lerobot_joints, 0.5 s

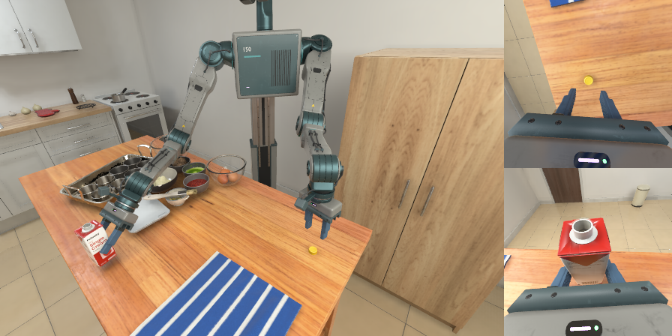R joints 20 28 72 -8 -46 42, 708 -595 978, 66 -50 -56, -60 -80 0, 55. L joints 50 -16 44 -10 -95 134, 744 51 997, 0 1 -100, -84 -55 -1, 46. Torso joints 928. Camera 1231 -158 1504, -87 5 -50, 8 100 -4
{"right_j1.pos": 19.6, "right_j2.pos": 27.6, "right_j3.pos": 72.3, "right_j4.pos": -7.7, "right_j5.pos": -46.4, "right_j6.pos": 42.1, "right_grip.pos": 50, "left_j1.pos": 50.4, "left_j2.pos": -16.0, "left_j3.pos": 44.4, "left_j4.pos": -10.5, "left_j5.pos": -95.4, "left_j6.pos": 134.4, "left_grip.pos": 41, "t1.pos": 928.2}

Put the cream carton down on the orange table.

{"right_j1.pos": 22.1, "right_j2.pos": 25.2, "right_j3.pos": 65.0, "right_j4.pos": -15.1, "right_j5.pos": -44.2, "right_j6.pos": 48.6, "right_grip.pos": 47, "left_j1.pos": 50.3, "left_j2.pos": -16.0, "left_j3.pos": 44.5, "left_j4.pos": -10.5, "left_j5.pos": -95.5, "left_j6.pos": 134.4, "left_grip.pos": 41, "t1.pos": 928.3}
